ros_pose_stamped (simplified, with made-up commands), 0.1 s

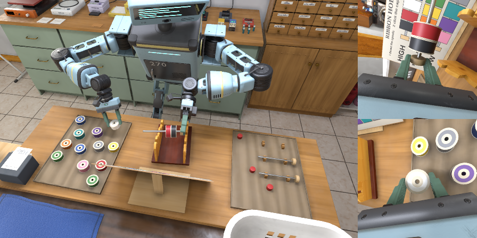R 492 -193 90, 40 29 -87, 25 -95 -20, 51. L 581 168 206, 92 -1 -40, -40 -8 -91, 30. Base. Camera 1209 262 955, -67 -12 -73, -17 98 0
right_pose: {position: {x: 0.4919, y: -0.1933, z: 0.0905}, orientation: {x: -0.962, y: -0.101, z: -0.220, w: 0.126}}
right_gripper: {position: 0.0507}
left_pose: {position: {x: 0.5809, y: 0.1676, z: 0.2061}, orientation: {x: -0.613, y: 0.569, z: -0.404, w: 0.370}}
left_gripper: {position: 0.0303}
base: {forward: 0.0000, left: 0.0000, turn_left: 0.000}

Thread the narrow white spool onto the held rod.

right_pose: {position: {x: 0.5152, y: -0.1779, z: 0.1101}, orientation: {x: -0.959, y: -0.024, z: -0.175, w: 0.221}}
right_gripper: {position: 0.0412}
left_pose: {position: {x: 0.5809, y: 0.1677, z: 0.2064}, orientation: {x: -0.613, y: 0.568, z: -0.405, w: 0.370}}
left_gripper: {position: 0.0003}
base: {forward: 0.0000, left: -0.0001, turn_left: 0.000}
